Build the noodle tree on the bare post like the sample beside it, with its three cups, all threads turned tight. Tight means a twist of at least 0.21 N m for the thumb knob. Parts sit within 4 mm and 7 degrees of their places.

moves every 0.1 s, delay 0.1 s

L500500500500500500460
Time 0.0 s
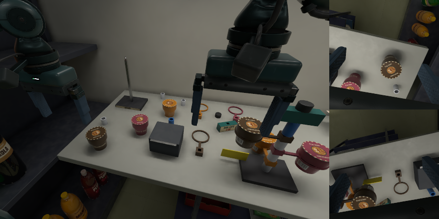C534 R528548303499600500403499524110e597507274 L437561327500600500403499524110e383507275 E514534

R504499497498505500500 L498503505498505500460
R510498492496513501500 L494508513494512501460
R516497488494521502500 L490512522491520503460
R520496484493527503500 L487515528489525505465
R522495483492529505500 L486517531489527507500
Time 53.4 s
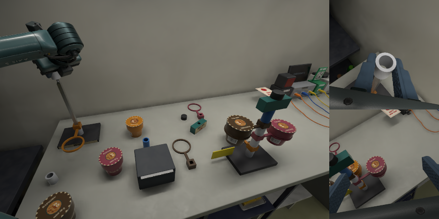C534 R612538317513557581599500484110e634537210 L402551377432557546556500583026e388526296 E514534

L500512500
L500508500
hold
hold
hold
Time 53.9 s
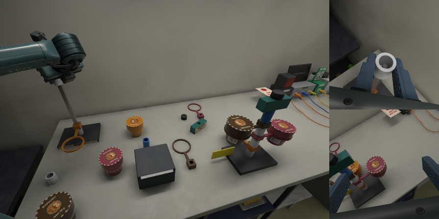C534 R612538317513557581599500484110e634537210 L402556377432557546556500583026e388527296 E514534

L500511500
L500524500
L500536500
L500543500
L499547500e502509504
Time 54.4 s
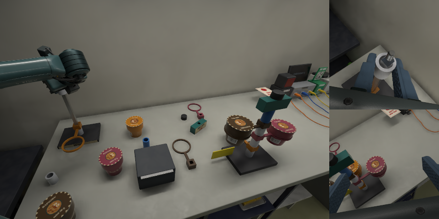C534 R612538317513557581599500484110e634537210 L402568377432557546556500583026e388530297 E514534

L499548500e503509505
L499548500
L500548500
L499542500500499500500
L499534500
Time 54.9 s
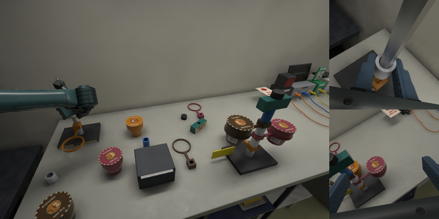C534 R612538317513557581599500484110e634537210 L402594377432557546556500583026e389537300 E514534

L500525500
L500516500
L500508500
hold
hold
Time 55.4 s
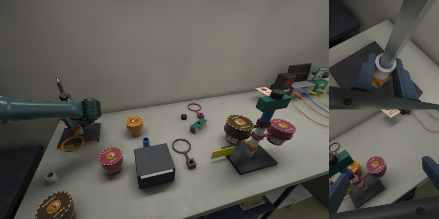C534 R612538317513557581599500484110e633537211 L401603378431556546556500583026e391541303 E514534

L499504500499500499529
hold
L499503500
hold
L501498500
hold
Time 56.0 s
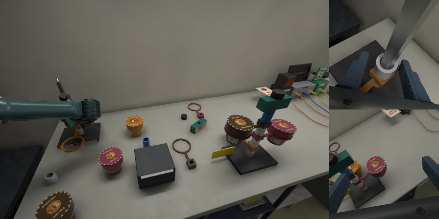C534 R612538317513557581599500484110e634537210 L401604377432557546556500583052e391541303 E514534

L502499499
L509495494
L517490488
L521482486e503491502
L520474487
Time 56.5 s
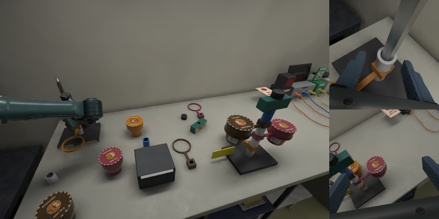C534 R612538317513557581599500484110e634537210 L405601375432557546556500583055e392540303 E514534

L513465491
L505459496
L501463499
L500471500
L500484500
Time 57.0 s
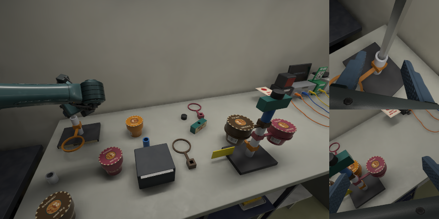C534 R612538317513557581599500484110e634537210 L411583371432557546556500583055e391534301 E514534

L500495500
hold
hold
hold
B501496496
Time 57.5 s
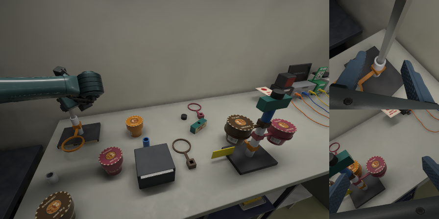C534 R612538317513557581599500484110e634537210 L411578371432557546556500583055e390533300 E514534

B503489489
B504481481
B505475474
B506471470
B507468468
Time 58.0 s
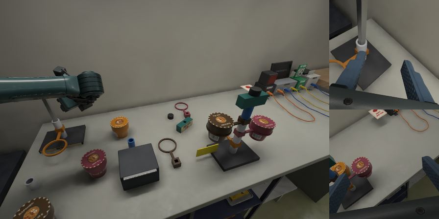C534 R612538317513557581599500484110e632537212 L411579371432557546556500583055e388533299 E514534

B507468468
B506471470
L499500499500501500500 B505475474
B504481480
B503488487
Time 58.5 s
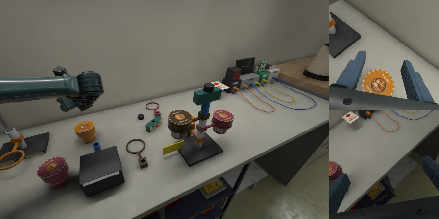C534 R612538317513557581599500484110e632537211 L411578370432557546556500583055e388533299 E514534

B502495494
B506495491
B516488478
B526478463
B532472454
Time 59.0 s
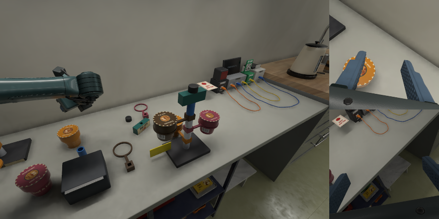C534 R612537317513557581599499484110e633537212 L412579371433558546557500583055e388533298 E514534

B532472453
B529475458
B521482469
B511491484
hold
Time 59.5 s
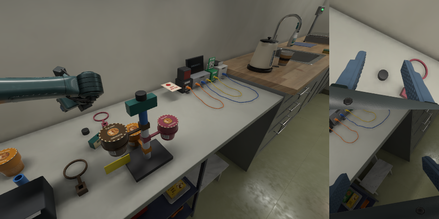C535 R612538317513557581599500484110e632537210 L411578370432557546556501583055e388533299 E514535

hold
hold
hold
L501500501
hold
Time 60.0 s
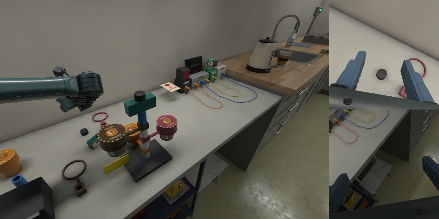C534 R612538317513557581599500484110e633537210 L411579370432557546556500583055e390533300 E514534

hold
hold
L502486504500509500484
L504471509501518500500
L506463512501525499500
L508463515500530500500
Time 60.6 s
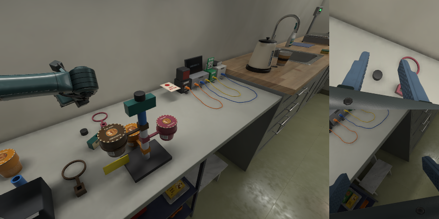C534 R612538317513557581599500484110e634537210 L412572372439557555567500574041e387532296 E514534

L509469515501531500500
L509475514501532500500
L509483513501532500500
L510490513500532500500
L510495512500532500500
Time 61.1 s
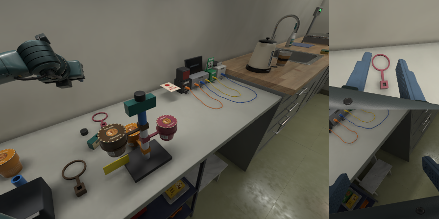C534 R612538317513557581599500484110e634537210 L417557380480557579597500525039e377536282 E514534

L510499511501532500500
L510504510501532500500
L510509509501531501500
L509518509501530500500
L508526508501528500500
